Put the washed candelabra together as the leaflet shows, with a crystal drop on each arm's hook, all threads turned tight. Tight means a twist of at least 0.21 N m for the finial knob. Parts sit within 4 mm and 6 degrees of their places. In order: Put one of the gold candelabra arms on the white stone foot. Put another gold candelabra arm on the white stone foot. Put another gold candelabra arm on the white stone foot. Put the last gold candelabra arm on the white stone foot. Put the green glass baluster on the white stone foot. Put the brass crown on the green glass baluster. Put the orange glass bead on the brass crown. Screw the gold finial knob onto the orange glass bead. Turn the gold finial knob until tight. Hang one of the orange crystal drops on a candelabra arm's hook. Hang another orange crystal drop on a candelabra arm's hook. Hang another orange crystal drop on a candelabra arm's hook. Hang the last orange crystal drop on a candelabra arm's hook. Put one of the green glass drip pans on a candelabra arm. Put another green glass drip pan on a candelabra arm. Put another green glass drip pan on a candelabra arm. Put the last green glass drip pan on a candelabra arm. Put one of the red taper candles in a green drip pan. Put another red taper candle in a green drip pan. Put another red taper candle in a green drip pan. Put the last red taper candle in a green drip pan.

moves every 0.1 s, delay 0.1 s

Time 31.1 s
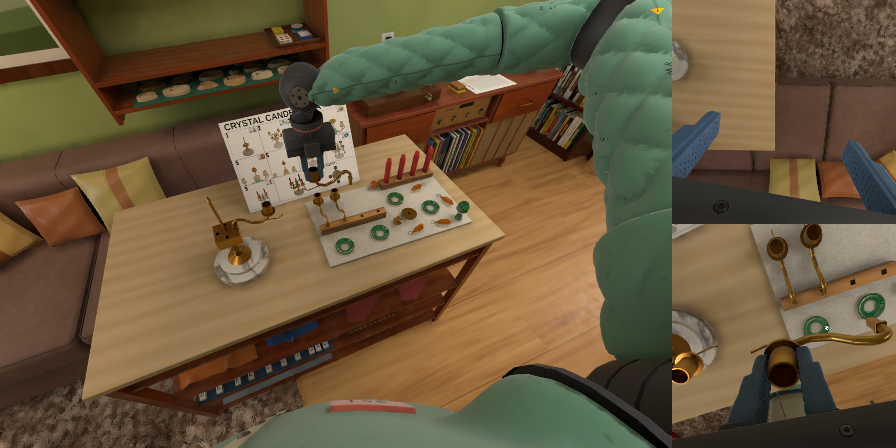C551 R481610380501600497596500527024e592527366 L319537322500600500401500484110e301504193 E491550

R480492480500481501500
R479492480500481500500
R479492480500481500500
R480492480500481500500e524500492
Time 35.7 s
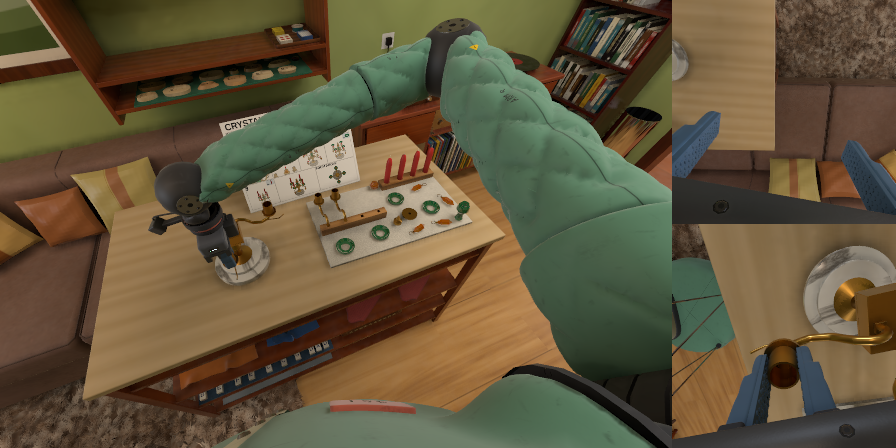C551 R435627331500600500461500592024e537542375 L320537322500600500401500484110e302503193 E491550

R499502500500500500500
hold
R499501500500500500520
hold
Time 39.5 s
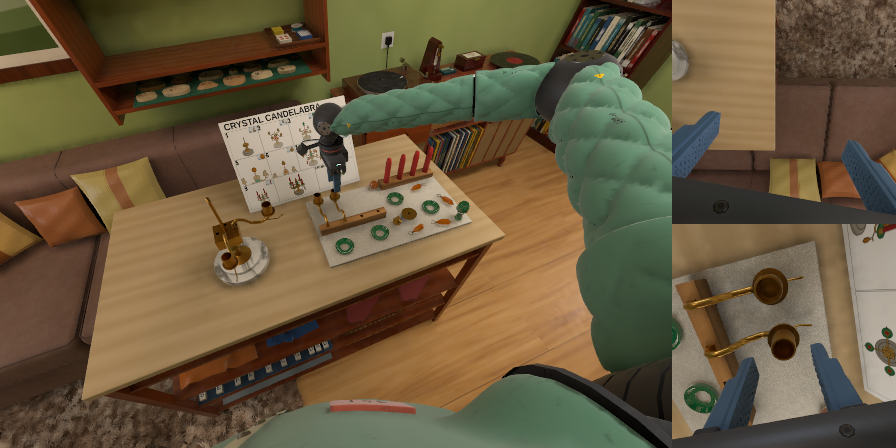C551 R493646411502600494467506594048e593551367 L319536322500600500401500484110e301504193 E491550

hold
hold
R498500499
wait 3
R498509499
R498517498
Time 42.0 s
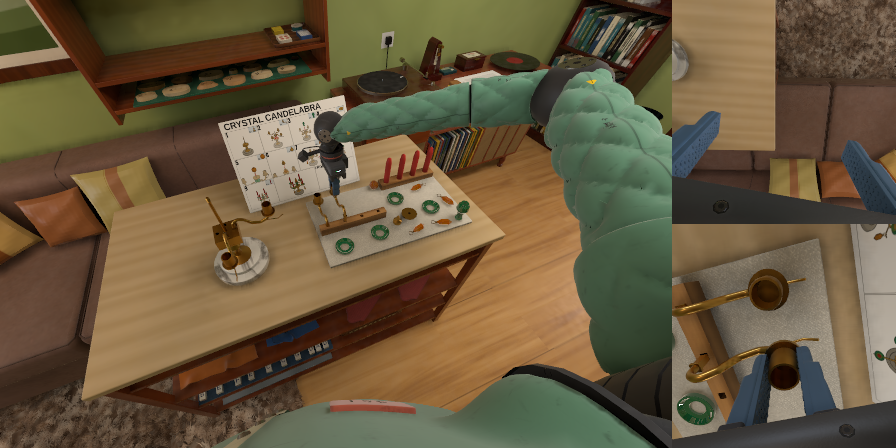C551 R493649411502600494467506594024e592551367 L319536322500600500401500484110e301504193 E491550

R488471504500499500500
R478472505
R467471507
R457474506501499500500
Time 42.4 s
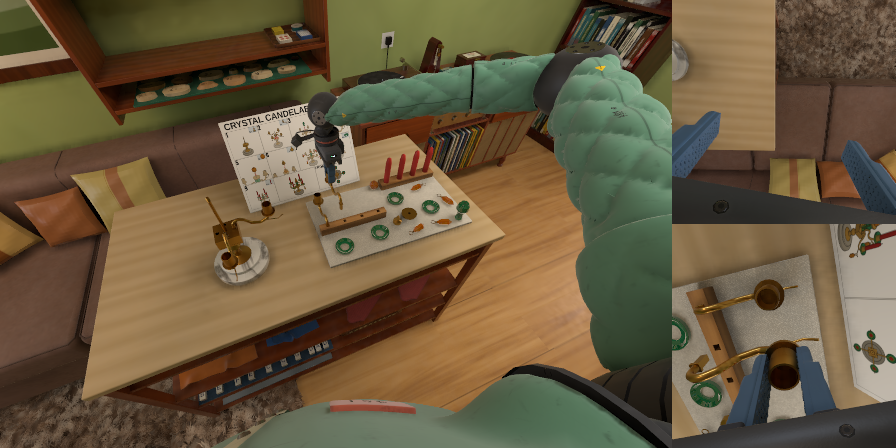C551 R486636413502600494466506594024e586546369 L319536322500600500401500484110e300504193 E491550

R452476504e490494503
R448477500501499500500e488493503
R447479497501499500500e487495503
R446483492501498501500e489498502
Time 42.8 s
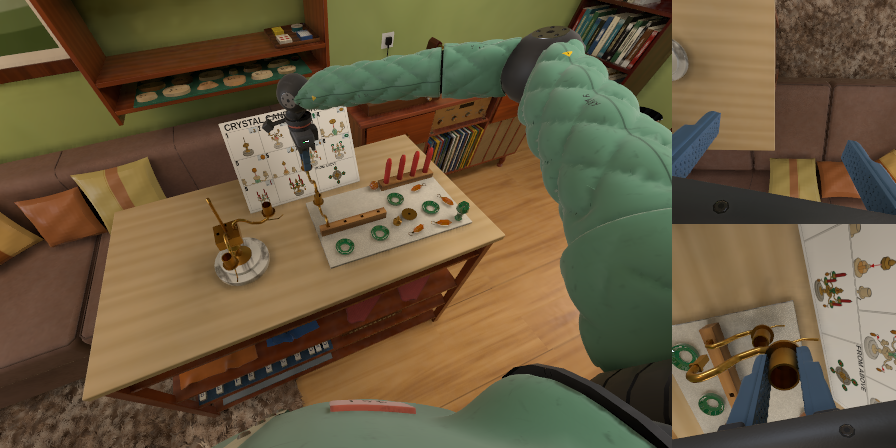C551 R467627414502600496465505594024e569542373 L319537322500600500401500484110e301504192 E491550

R446484489
R448486485502499500500
R448486481502499500500
R449487476
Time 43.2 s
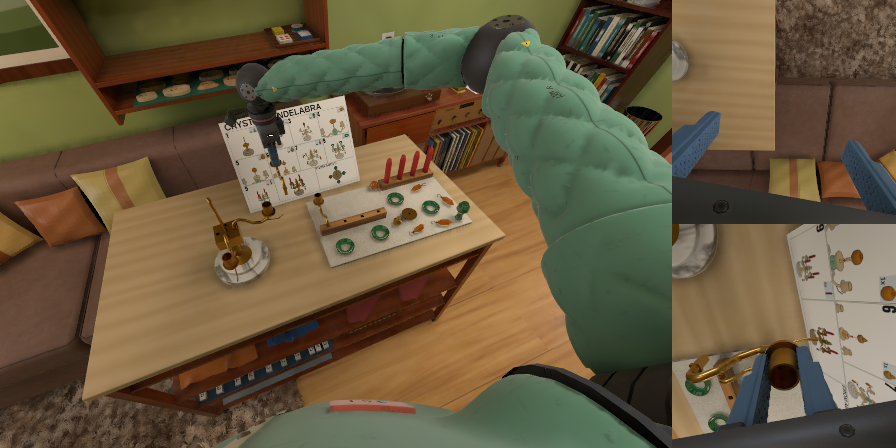C551 R445620409501600498463503593024e550540375 L320537321500600500401500484110e301504192 E491550

R451489473501499501500
R454491470
R456492467501499501500e499496500
R460494466e502495500
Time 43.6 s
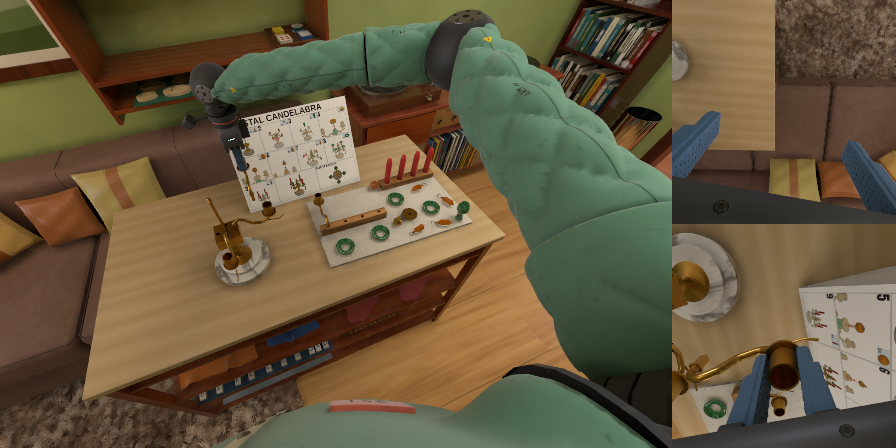C551 R428616400501600499462501593024e539539375 L320537321500600500401500484110e302504193 E491550

R467497468501499500500
R476502474500499500500
R485505482
R492504490
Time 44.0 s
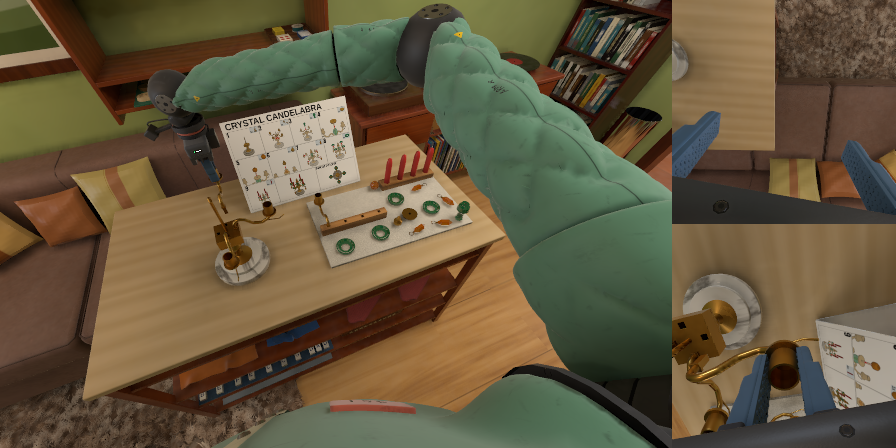C551 R414614387500600500461500592024e527537374 L320537322500600500401500484110e302503193 E491550

hold
R499501500
hold
hold
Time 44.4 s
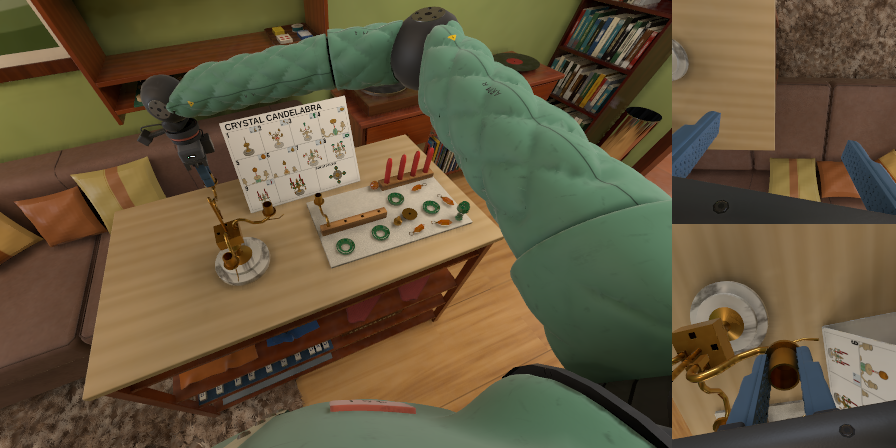C551 R412615384500600500461500592024e525538373 L320536322500600500401500484110e302503193 E491550

hold
R498510500
R498519500
R499520500501500499500
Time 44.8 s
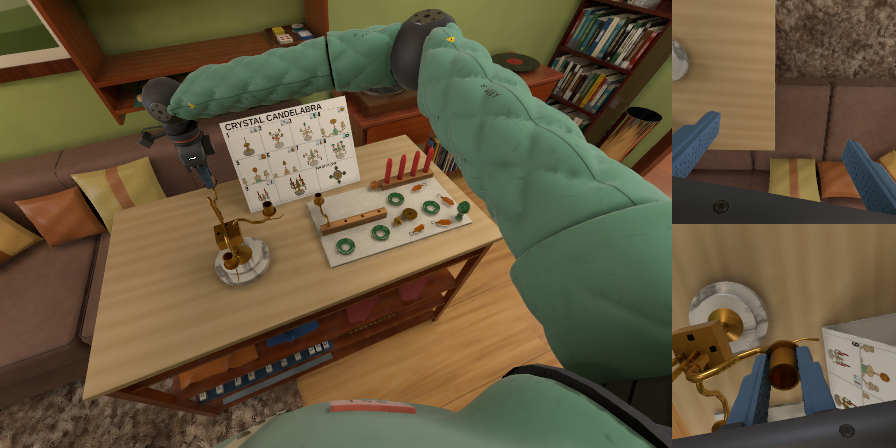C551 R412617384500600500461500592024e525539374 L320537322500600500401500484110e302503193 E491550

R499516500
R498513499
R498513499
R499513500
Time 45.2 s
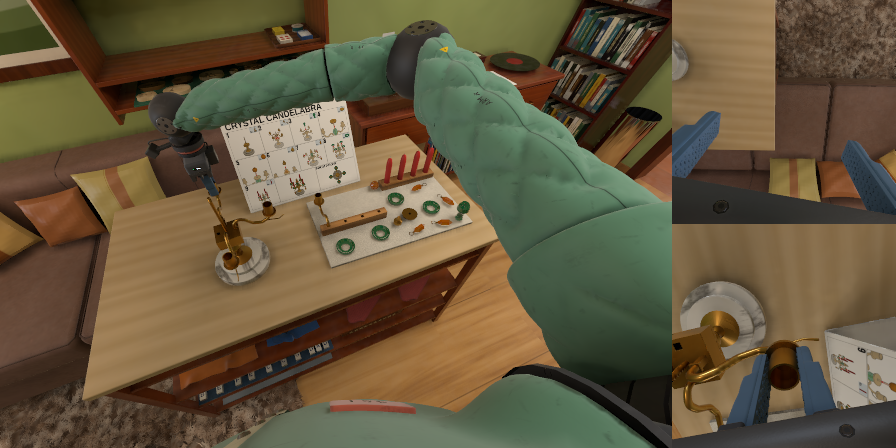C551 R412624384501600501461500592024e524543373 L320537322500600500401500484110e302503193 E491550

R499512500
R499508500
hold
hold
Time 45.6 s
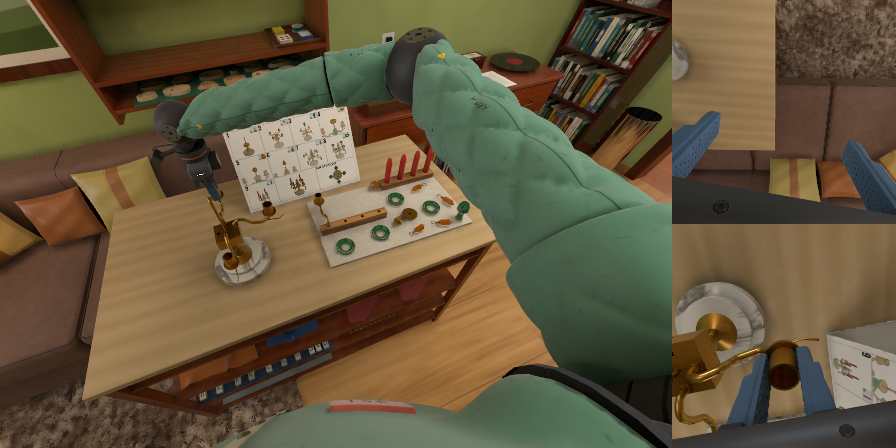C551 R412627384501600500461500592024e524545373 L320537322500600500401500484110e302503193 E491550

R498502500500500500520
hold
hold
R499501501
hold
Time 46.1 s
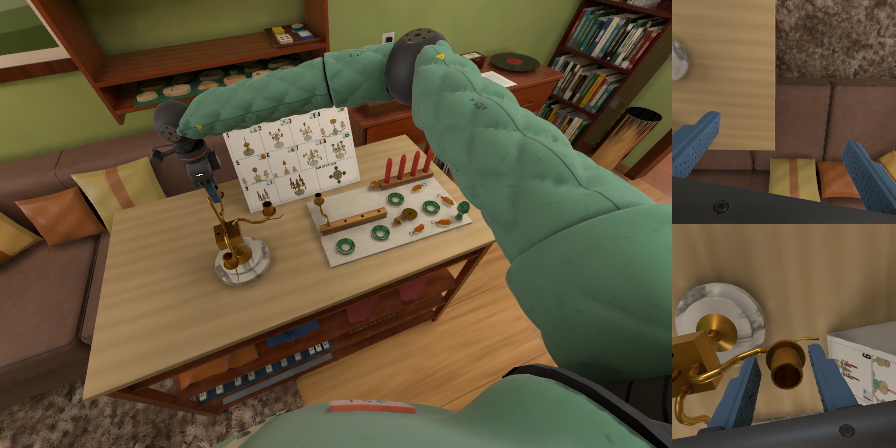C551 R412627384501600500461500592044e524545374 L320537322500600500401500484110e302503193 E491550

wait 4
R499502500
hold
hold
hold
R499490500
R500480500
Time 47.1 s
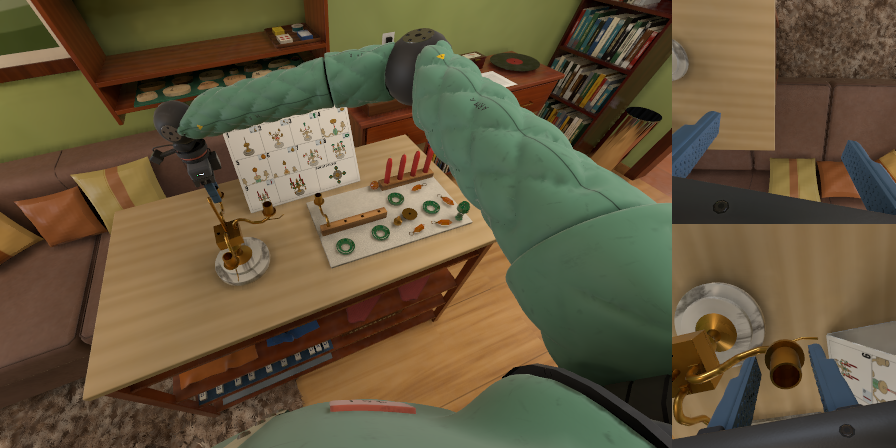C551 R412626384501600500461500592044e524544373 L320537322500600500401500484110e302503193 E491550

R501476501
R504483501
R515491505
R527500510499501500504
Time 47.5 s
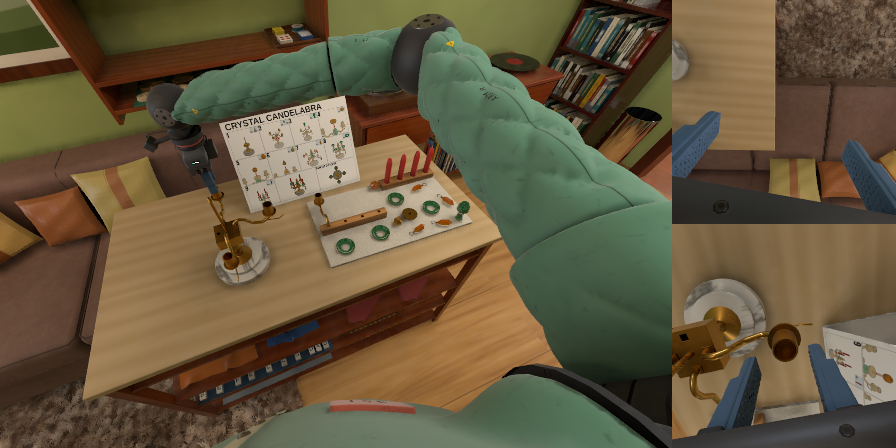C551 R415618385501600501461500592044e528540374 L320537322500600500401500484110e302503193 E491550

R539508515e575498505
R546514516498502500500
R548517516498502499500
R546517515
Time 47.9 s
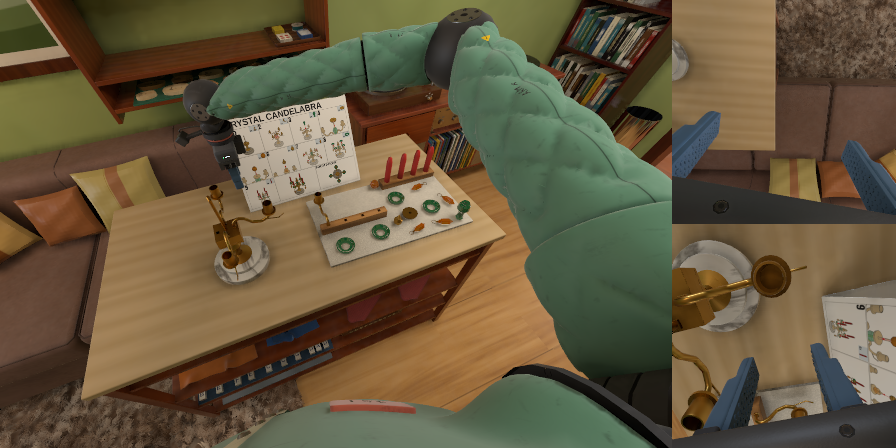C551 R431621391500600499463501593048e540538375 L320535322500600500401500484110e302503193 E491550

R546520515499501499500
R547521516498502499500
R546522516
R545522515499502499500e569510490
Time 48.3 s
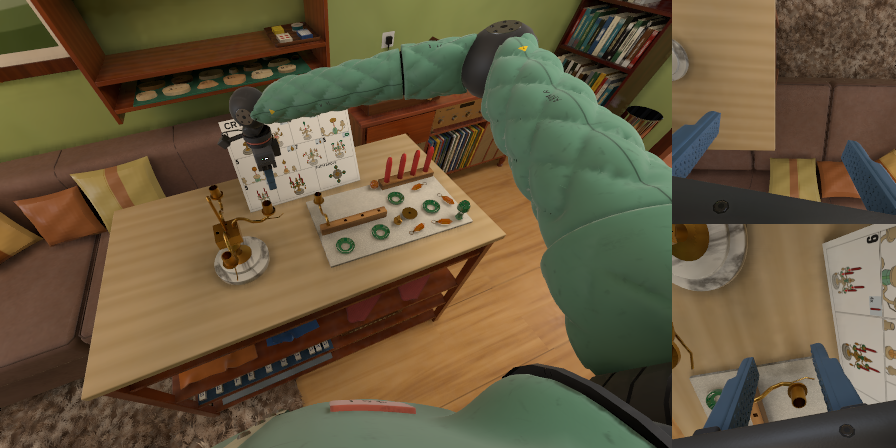C551 R453630398501600497465504594048e562544374 L320536322500600500401500484110e301503193 E491550

R545524515499502499500e568511488
R544524515498501499500e567512486
R540524512498501499500
R534522511
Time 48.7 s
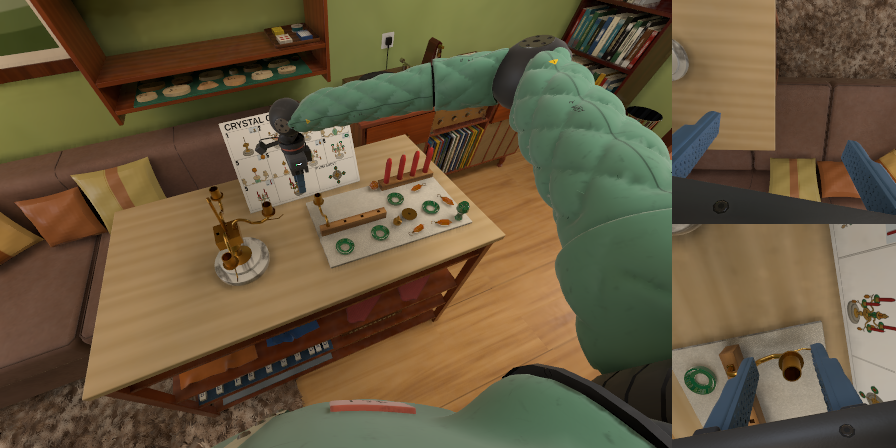C551 R471640404502600494467506594048e576548372 L320536322500600500401500484110e301504193 E491550

R524519508
R515516505500501500500
R507510502
hold
